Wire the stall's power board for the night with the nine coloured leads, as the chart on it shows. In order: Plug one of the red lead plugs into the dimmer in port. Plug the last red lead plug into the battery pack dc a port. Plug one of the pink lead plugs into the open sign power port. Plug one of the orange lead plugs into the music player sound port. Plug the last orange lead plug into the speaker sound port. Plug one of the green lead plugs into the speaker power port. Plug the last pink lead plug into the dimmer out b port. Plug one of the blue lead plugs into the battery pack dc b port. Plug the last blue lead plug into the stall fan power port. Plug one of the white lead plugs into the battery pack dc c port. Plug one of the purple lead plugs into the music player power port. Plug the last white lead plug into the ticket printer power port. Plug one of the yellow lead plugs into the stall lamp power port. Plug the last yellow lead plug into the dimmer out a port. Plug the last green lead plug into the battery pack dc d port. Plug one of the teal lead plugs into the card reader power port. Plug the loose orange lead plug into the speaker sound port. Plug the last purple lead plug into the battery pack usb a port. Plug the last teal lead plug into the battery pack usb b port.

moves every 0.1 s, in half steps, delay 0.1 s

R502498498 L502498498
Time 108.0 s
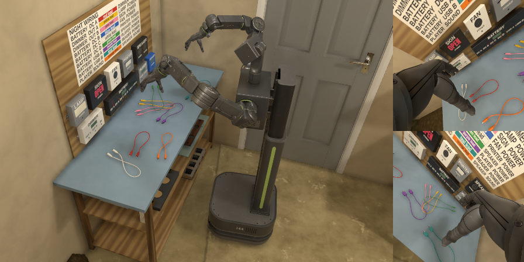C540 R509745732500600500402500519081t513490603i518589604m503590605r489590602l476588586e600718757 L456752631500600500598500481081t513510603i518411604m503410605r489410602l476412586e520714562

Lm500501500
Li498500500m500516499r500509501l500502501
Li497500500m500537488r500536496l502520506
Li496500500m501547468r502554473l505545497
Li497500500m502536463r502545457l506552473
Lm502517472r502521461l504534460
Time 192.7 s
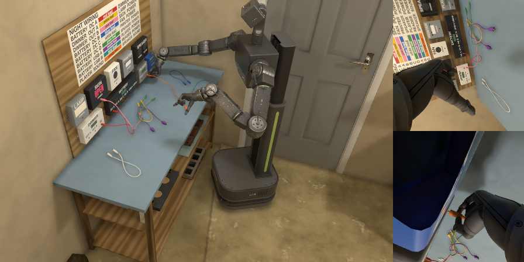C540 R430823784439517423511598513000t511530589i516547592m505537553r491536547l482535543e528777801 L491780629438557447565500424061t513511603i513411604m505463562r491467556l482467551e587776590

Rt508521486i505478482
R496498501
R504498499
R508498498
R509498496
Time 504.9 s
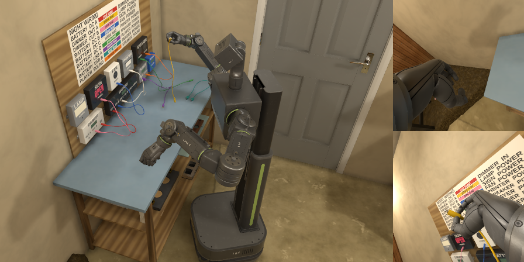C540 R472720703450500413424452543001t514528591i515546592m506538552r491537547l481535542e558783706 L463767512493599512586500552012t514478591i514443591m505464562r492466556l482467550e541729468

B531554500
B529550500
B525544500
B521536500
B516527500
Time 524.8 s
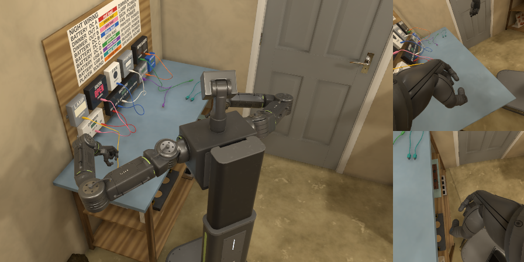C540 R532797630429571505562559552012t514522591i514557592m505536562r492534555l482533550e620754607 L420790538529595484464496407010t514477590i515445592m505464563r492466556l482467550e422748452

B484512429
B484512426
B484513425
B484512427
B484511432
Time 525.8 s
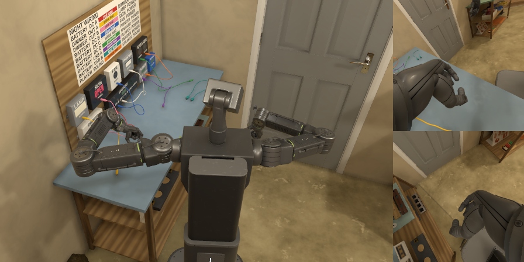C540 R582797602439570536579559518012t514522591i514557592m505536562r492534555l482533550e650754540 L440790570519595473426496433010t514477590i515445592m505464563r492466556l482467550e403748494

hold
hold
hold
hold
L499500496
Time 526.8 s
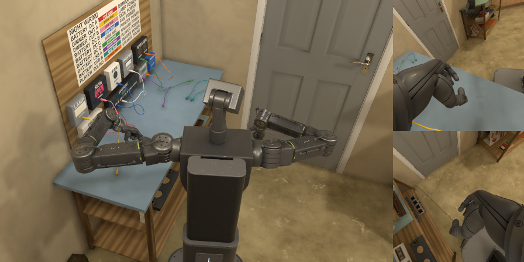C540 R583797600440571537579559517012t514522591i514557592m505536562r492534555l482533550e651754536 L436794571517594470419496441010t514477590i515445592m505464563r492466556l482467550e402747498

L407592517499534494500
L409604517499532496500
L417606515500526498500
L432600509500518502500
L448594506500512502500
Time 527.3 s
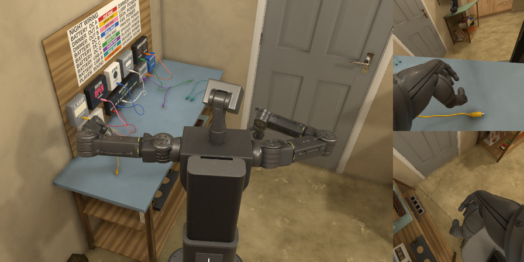C540 R583797601440571537579559517012t514522591i514557592m505536562r492534555l482533550e651754536 L418814575515593465408500460010t514477590i515445592m505464563r492466556l482467550e402744516

L461582501
L471572498
L481554496
L487538497
L493520497
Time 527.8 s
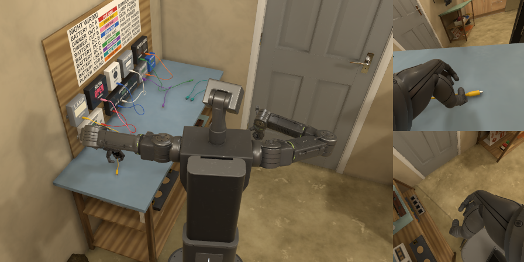C540 R583797601440571537579559517012t514522591i514557592m505536562r492534555l482533550e651754536 L411830576513593464407499464010t514477590i515445592m505464563r492466556l482467550e405746530

hold
hold
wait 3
L504498499
hold
hold
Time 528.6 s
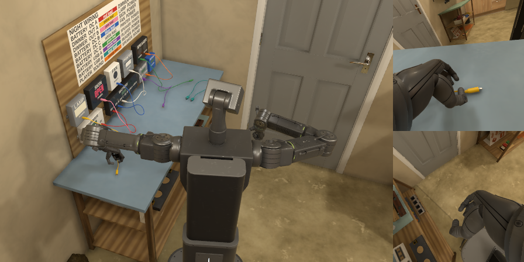C540 R583797600440571537579559517012t514522591i514557592m505536562r492534555l482533550e651754536 L410832576512593465407499464010t514477590i515445592m505464563r492466556l482467550e406747532

hold
L503506493500504500500
L503518487500508500500
L506532480500512502500e504518509
L505542476500514502500e506524509
L505544478500512502500
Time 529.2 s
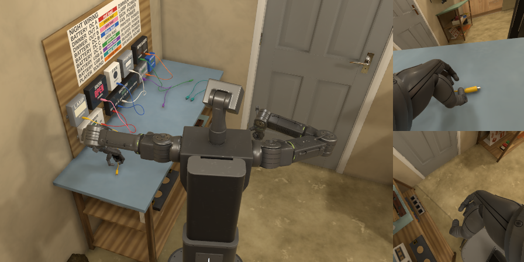C540 R583797600440571537579559517012t514522591i514557592m505536562r492534555l482533550e651754536 L410835574511593464405499467010t514477590i515445592m505464563r492466556l482467550e406749533

L503540485
L502528491500504500500
L501518496
L502510498
hold
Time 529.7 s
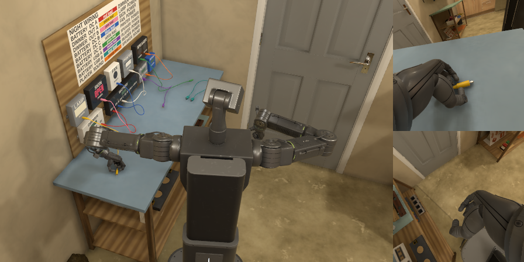C540 R583797601440571537579559517012t514522591i514557592m505536562r492534555l482533550e651754536 L411842571509593463404498473010t514477590i515445592m505464563r492466556l482467550e408753535

hold
hold
Lt500495500i500505500
hold
Li501505500
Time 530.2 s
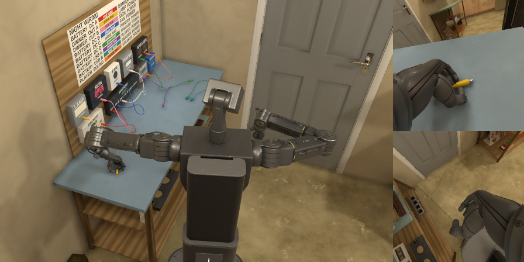C540 R583797600440571537579559517012t514522591i514557592m505536562r492534555l482533550e651754536 L411843571509593464404498473009t514476590i514445592m505464563r492466556l482467550e408753535

Li501506500
Li501506500
Lt501499498i501505497m500500499r500500499l500500499
Lt502487493i503514491m500500498r500500498l500500498
Lt503478486i505521483m500500497r500500497l501500498
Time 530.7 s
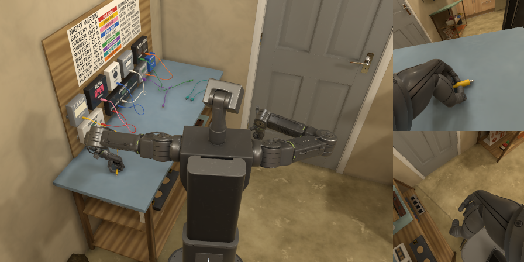C540 R583797600440571537579559517012t514522591i514557592m505536562r492534555l482533550e651754536 L411843571509593464404498473002t515473591i516452593m505464563r492466556l482467550e408753535

Lt503476484i505522482m500500497l501500498
Lt503476484i505521483m500500497r500500498l501499498
Lm500500497r500500498
Lr500500498l500500498
Lm500500497r500500498l500500498
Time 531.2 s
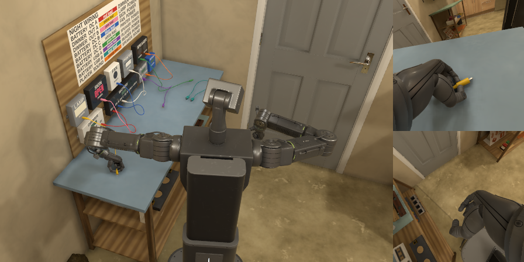C540 R583797600440571537579559517012t514522591i514557592m505536562r492534555l482533550e651754536 L411843571509593464404498473000t516471590i516453592m506463558r492466552l483466547e408753535

hold
Li506522481m500500497r500500498l500500498
hold
L502496500
L502490500m500499499r500499498l500499499
L502482498500500502500
L503468497501502506500
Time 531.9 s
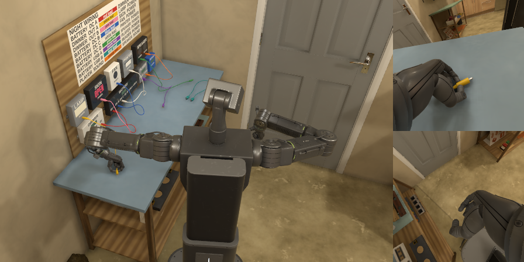C540 R583797600440571537579559517012t514522591i514557592m505536562r492534555l482533550e651754536 L411843571509593464404498473000t516471590i515453592m506463554r492466549l482467544e408753535

L507452496500504510500
L511434495499508521500r499499499l500499499
L518424496499512531500
L521416495502516543500
L526412496503518551500
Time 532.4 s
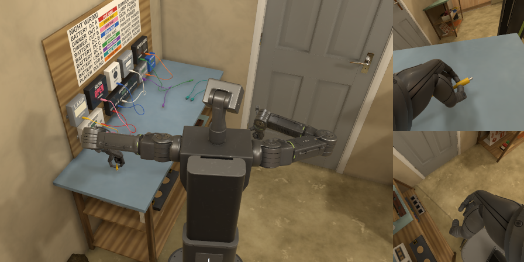C540 R583797600440571537579559517012t514522591i514557592m505536562r492534555l482533550e651754536 L412833571497593463403488477001t516471590i515453592m506463553r491465547l482465543e404746527

L524416497506518554500
L522426499510518551500
L516442498510516543500
L514454499508514535500
L512464497507512529500
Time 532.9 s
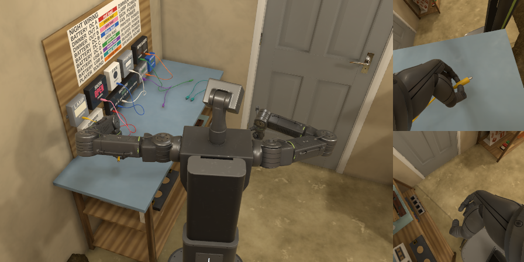C540 R583797600440571537579559517012t514522591i514557592m505536562r492534555l482533550e651754536 L415816571460587471412455487000t516471590i515453592m506463553r491465547l482465543e402742515

L512468497507512529500
Re500500502 L511468495507514529500e500486498
Re500500502 L511468495509516531500e500474502
Re502500500 L511466495512520536500e501464506
Re502500500 L512464497516526544500e502456510
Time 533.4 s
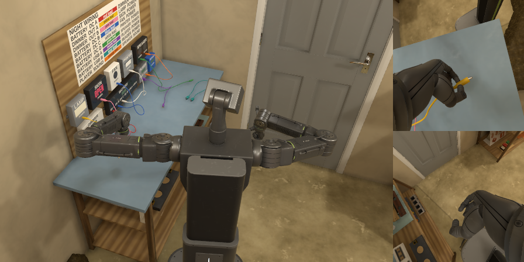C540 R583797600440571537579559517012t514522591i514557592m505536562r492534555l482533550e651754536 L417809571439577481423437492000t516471590i515453592m506463553r491465547l482465543e402740513

L511462502522534550500e505456513
L507466505525542556500e505460513
L500472508529548555500e507454511
L491482512530554553500e509442512
L482490519531560544500
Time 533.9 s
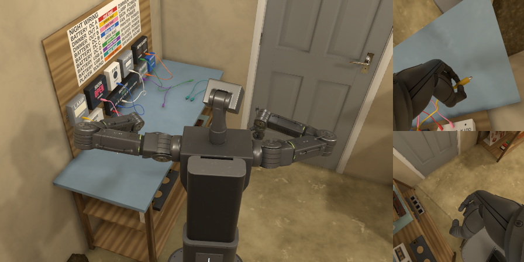C540 R583797600440571537579559517012t514522591i514557592m505536562r492534555l482533550e651754536 L417801572414551511449414496000t516471590i515453592m506463553r491465547l482465543e402731514

L477500524529562536500
L476504522523554528500
L481506517517542519500
L488504509509526510500
L493502504
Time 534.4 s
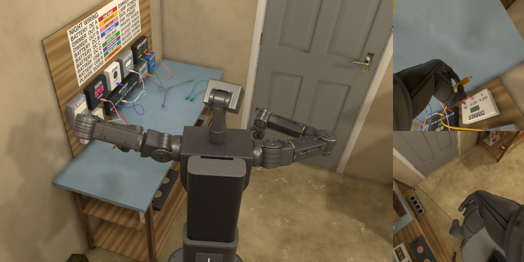C540 R583797600440571537579559517012t514522591i514557592m505536562r492534555l482533550e651754536 L413800578417522552470405494000t516471590i516454592m506463553r491465547l482465543e404720515

hold
hold
hold
hold
hold
B499500498
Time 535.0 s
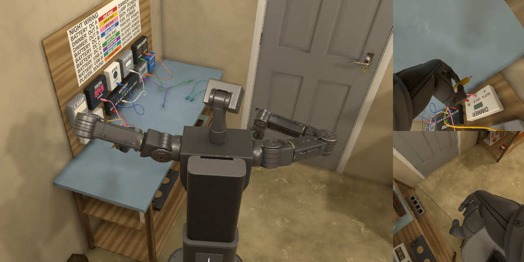C540 R583797600440571537579559517012t514522591i514557592m505536562r492534555l482533550e651754536 L412800579420520557472404494000t516471590i516454592m506463553r491465547l482465543e405719514

B497500496
B497500496
hold
hold
hold
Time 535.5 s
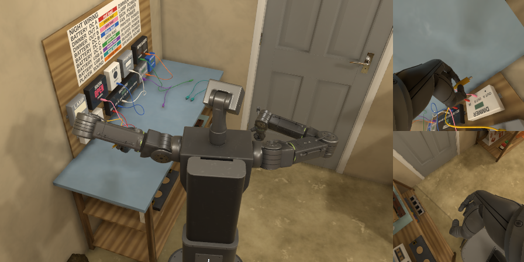C540 R584797599440570538579559516012t514522591i514557592m505536562r492534555l482533550e652754534 L413800579421520557472404494000t516471590i516454592m506463553r491465547l482465543e405719515

hold
hold
hold
L496500501502506502500
L490504509505514503500
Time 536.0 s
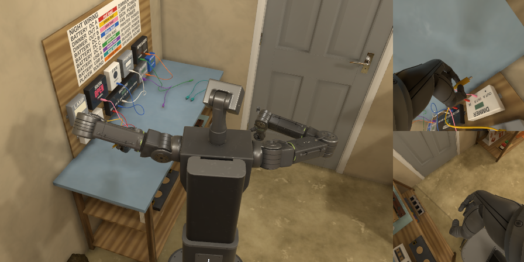C540 R584797599440571538579559516012t514522591i514557592m505536562r492534555l482533550e652754534 L413800579421520557472404494000t516471590i516454592m506463553r491465547l482465543e405719515

L478510519508528506500
L466516532510542510500
L451522546511556512500
L439530557509568514500
L431536565504576516500
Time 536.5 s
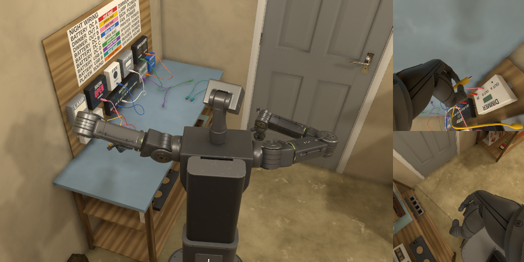C540 R584797599440571538579559516012t514522591i514557592m505536562r492534555l482533550e652754534 L407803587438511577476403494000t516471590i516454592m506463553r491465547l482465543e405718514

L426542570496578517500
L423546569488574519500
L421550567482568520500
L423554559480556521500
L428554553484542518500
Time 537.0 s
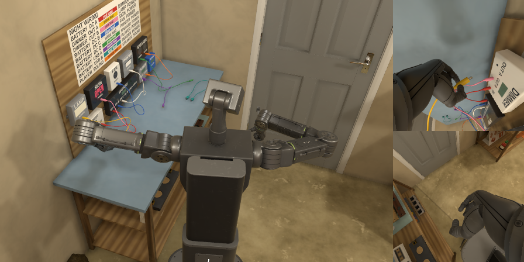C540 R584797599440571538579559516012t514522591i514557592m505536562r492534555l482533550e652754534 L393812604485510598489401509000t516471590i516454592m506463553r491465547l482465543e403727513

L438550543489526513500
L450542534494514508500
L464532523497506505500
L476520514
L487510505
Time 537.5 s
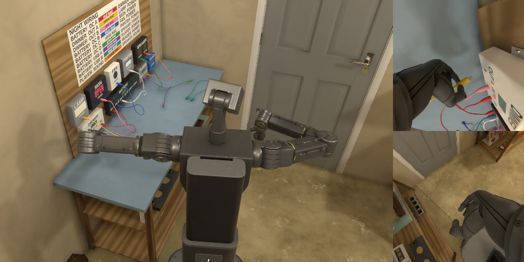C540 R584797599440571538579559516012t514522591i514557592m505536562r492534555l482533550e652754534 L382822612500517599499401517000t516471590i516454592m506463553r491465547l482465543e402744518

hold
hold
hold
hold
hold
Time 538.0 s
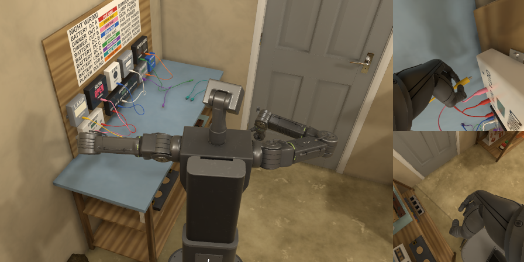C540 R584797599440571538579559516012t514522591i514557592m505536562r492534555l482533550e652754534 L381823613500517599499401517000t516471590i516454592m506463553r491465547l482465543e403746519

hold
hold
hold
hold
hold
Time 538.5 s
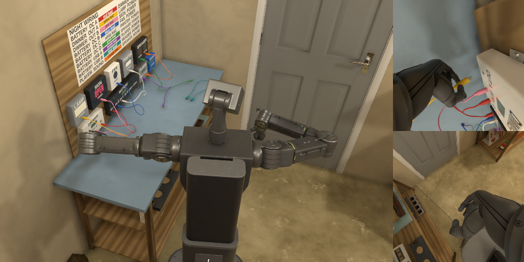C540 R584797599440571538579559516012t514522591i514557592m505536562r492534555l482533550e652754534 L381823613499517599499401517000t516471590i516454592m506463553r491465547l482465543e403746519

hold
hold
L496498501
L489498505
L485498507
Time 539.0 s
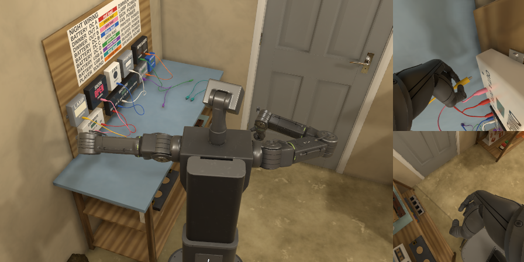C540 R584797599440571538579559516012t514522591i514557592m505536562r492534555l482533550e652754534 L380823613499517599499401517000t516471590i516454592m506463553r491465547l482465543e403746519

L483496508
L483496506
L481496504
L484498504
L486498503498500500500
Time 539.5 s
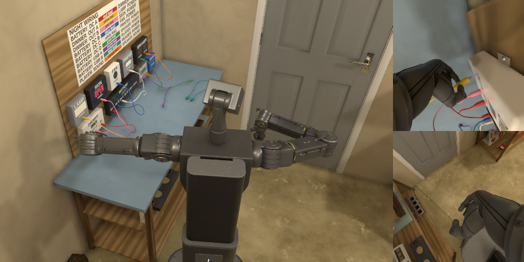C540 R584797599440571538579559516012t514522591i514557592m505536562r492534555l482533550e652754534 L376823615500517599499401517000t516471590i516454592m506463553r491465547l482465543e403748521

L493500504
L497500503497500503500
L497498497500500500500
L496494493504500499500
L494496493
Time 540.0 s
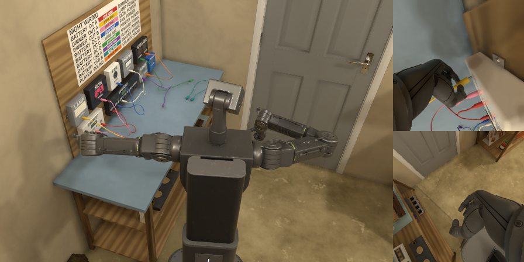C540 R584797599440571538579559516012t514522591i514557592m505536562r492534555l482533550e652754534 L375823616500518598499402518000t516471590i516454592m506463553r491465547l482465543e404750522

L493500495498498500500
L487502497
L484500500
L482500500
L482500502
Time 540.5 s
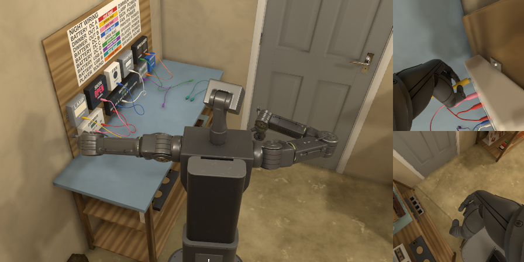C540 R585797599440570538579559516012t514522591i514557592m505536562r492534555l482533550e652754534 L374823615499518598499402518000t514471590i515453592m506463553r491465547l482465543e404750522

L480498503
L480498503
hold
hold
L494498499
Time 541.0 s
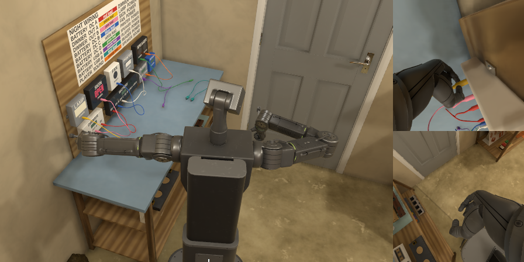C540 R585797599440570538579559516012t514522591i514557592m505536562r492534555l482533550e652754534 L372823616499519598499402518000t512471590i515453592m506463553r491465547l482465543e404752523

L498498498500500502500
L503498497
L505498497
L505498497
hold
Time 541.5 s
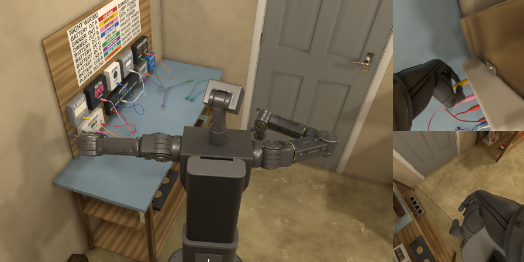C540 R584797599440571538579559516012t514522591i514557592m505536562r492534555l482533550e652754534 L372823616499518598500402518000t513471590i515453592m506463553r491465547l482465543e404751522

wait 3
Rt500501500i500499500 Lt503482489i504518486r500499500
Rt501504499i501496499m500500499l501500499 Lt501493497i501507496
Rt500501500i500499500m500501500l501500500 Lt500501500i500500501r500501500
Rm500501500 L503498497t500501500i500499500r500501500
Rt500499500m500500501 Lt500502500i500498500
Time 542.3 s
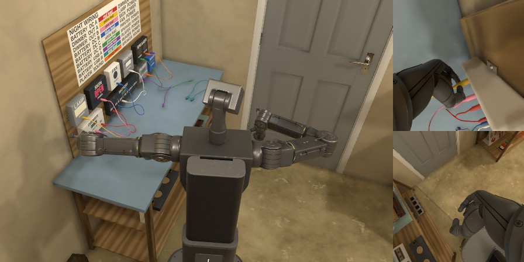C540 R584797599440571538579559516009t514524590i515555591m505537562r492534555l482533550e652754534 L372823615499518598500402518002t514472590i515452593m506463553r491465547l482465543e404751522

Lt500502499i500498499
Lt500505499i499493499m500500501r500500501l500501501
Lt499511500i498488499m500501505r500501503
Lt500510501i499489499m500501506l500502504
Lt500505501i499493500m500501506r500501506
Lm500500505l501502503
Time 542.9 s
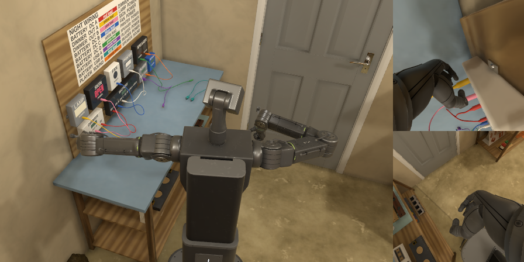C540 R584797599440571538579559516010t514523590i514556592m505537563r492534555l483533550e652754534 L373824616499518598500402518018t513483590i514441591m506464557r492466549l481466544e404751522

Lt500499500l501500504
Lr500500502
hold
Lr500500501l500500501
R510500500500496500500 L505498495
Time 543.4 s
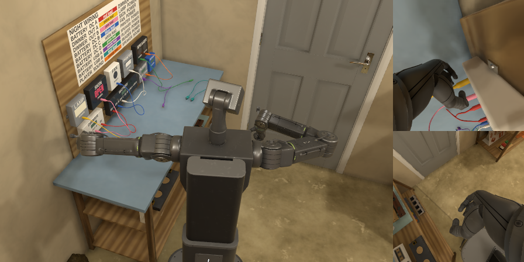C540 R584797599440571538579559516010t514523590i514556592m505537563r492534555l483533550e652754534 L373824615499518598500402518019t514483591i514439592m506464562r492467555l482467550e404751522

R519500502502492500500e511484485 L508498492
R536502504502484500500e518476471 L515496486
R553502506503476497500 L522496479
R572504510503468497500 L525496468
R585504511505462497500 L529496454t500497500i500503500
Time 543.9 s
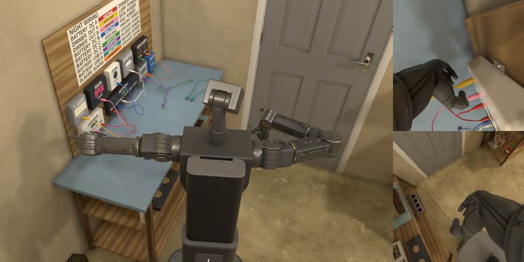C540 R590797600437571532578558525010t514523590i514556592m505537563r492534555l483533550e654751530 L375823613499518598500402518019t514483591i514438592m506464562r492467555l482467550e403748520

R591506510505456497500 L534492441500500498500t500497499i500503499
R592506508505454497500 L544484431499498496500t501490497i502510496m500500498r500499498l500500498
R587506503505454497500 L563466432498494492500t500497500i500503500m499500500r500500501l501500500
R582506500506454499500 L584450438497490486500t501494499i501506499m500500499r500500499
R574508493506452499500 L607434457496484481500t500504501i499497502m500500501r500500501l500500501
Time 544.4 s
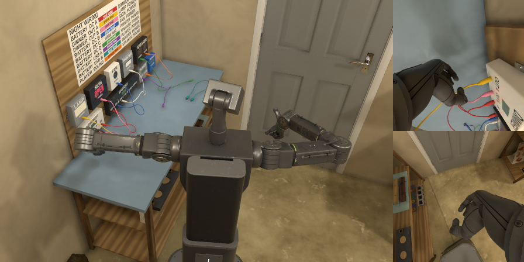C540 R608799601431572513567555550010t514523590i514556592m505537563r492534555l483533550e658747518 L384820601497519598497402519009t514476589i515445590m505464561r492466555l482467549e402737514

R568510491504452499500 L624424478495482479500t500499499i500503499
R560512484504450499500 L635420500494486483500t500502501i499497501m500500501r500500501
R551512480506448501500 L640424519494492491500t500501501
R539514473506444501500 L641430535494500501500
R527516467507440503500 L640436546496506509500
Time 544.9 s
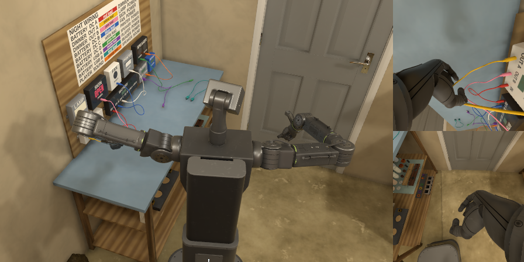C540 R621801598431571490544553572010t514523590i514556592m505537563r492534555l483533550e659746512 L410805598488524596484404522011t514477590i514444591m505464562r492466555l482467550e406716513

R511516460509434504500 L636442555499510515500e530462575
R498516457512430506500 L628446559504514518500e525480572
R483516453514424507500 L620450557507514515500e524490570
R471514453516422509500 L611454553509514512500
R461512454519420512500 L610458549510510508500
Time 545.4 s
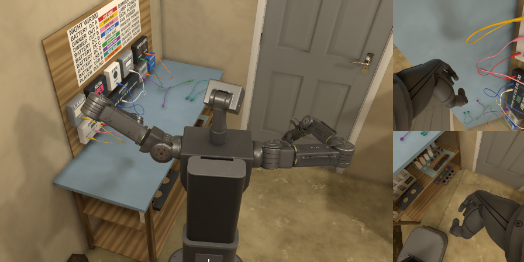C540 R622805588441571463501547588010t514523590i514556592m505537563r492534555l483533550e660746511 L437793610492522597497402521012t514478591i514443591m505464562r492466556l482467550e412707529

R460508458522420514500 L613462544509508504500
R461502462524422515500 L620466542508508500500
R465500465526424515500 L628470539
R474496469526434515500e496504517 L626478533503506497500e567490587
R482496475524444513500 L616486525499506496500e560500574
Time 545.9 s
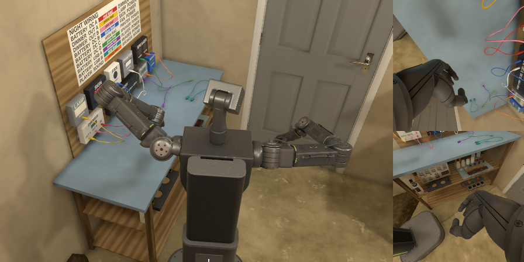C540 R615806580461575446448530580010t514523590i514556592m505537563r492534555l483533550e659749514 L463786619496517598501401517012t514478591i514443591m505464562r492466556l482467550e423704546

R490494482518460508500 L590494516497506497500e543508554
R495494487512472506500 L557498507e526510535
R498496490507484503500 L528500504e512508518
Le504506507
R497498497 L502500500
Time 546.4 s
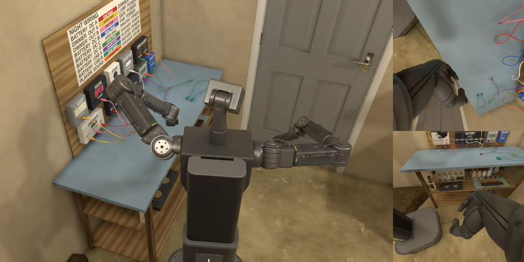C540 R614806577470579446429519567010t514523590i514556592m505537563r492534555l483533550e659749516 L478785622499518598500402518012t514478591i514443591m505464562r492466556l482467550e432705558

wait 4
L498498498
L495498497
L493498497
hold
hold
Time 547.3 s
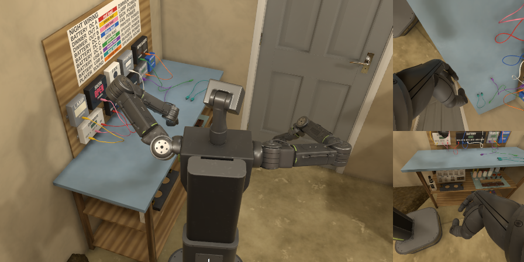C540 R614806577470579446428519567010t514523590i514556592m505537563r492534555l483533550e659749516 L478785622499518598500402518012t514478591i514443591m505464562r492466556l482467550e432705557

hold
hold
B502499503
B510494513
B521488528
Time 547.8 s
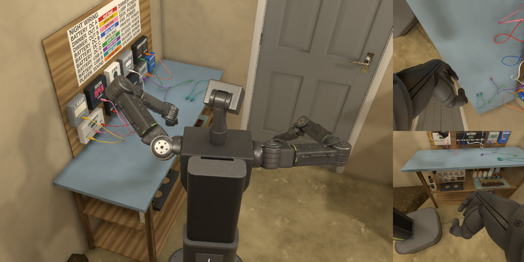C540 R613806578471579446428519567010t514523590i514556592m505537563r492534555l483533550e659749516 L477785622499518598500402518012t514478591i514443591m505464562r492466556l482467550e431705557

L503502505498500500500 B533483542
B542479553
B549475562
B554473569
B556472572
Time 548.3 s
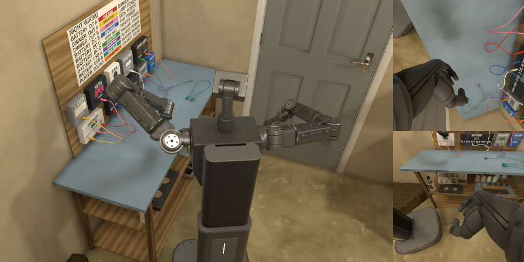C540 R606806613481579441417519552010t514523590i514556592m505537563r492534555l483533550e662750556 L464785631480519596496402518012t514478591i514443591m505464562r492466556l482467550e432705558

L497500497 B555472571
B553474568
B548476561
B540479552
B530484540
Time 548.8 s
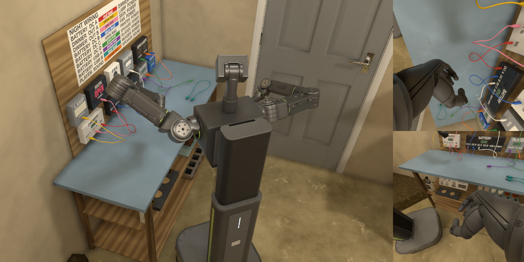C540 R586806657497579438406519529010t514523590i514556592m505537563r492534555l483533550e655749616 L444785638457519588492402517012t514478591i514443591m505464562r492466556l482467550e431705559

B520490526
B509495512
B504494509
B507486518
B514476532
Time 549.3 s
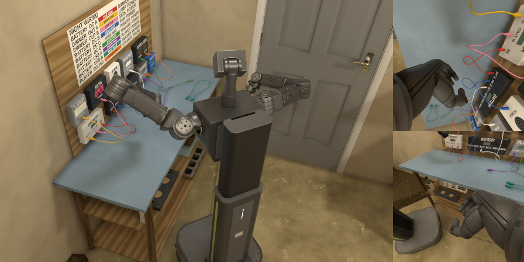C540 R578805667502579439404519522010t514523590i514556592m505537563r492534555l483533550e649749636 L438785637450518585490402516012t514478591i514443591m505464562r492466556l482467550e431705559

B521466546
B527459557
B531453565
B533450571
B534449573
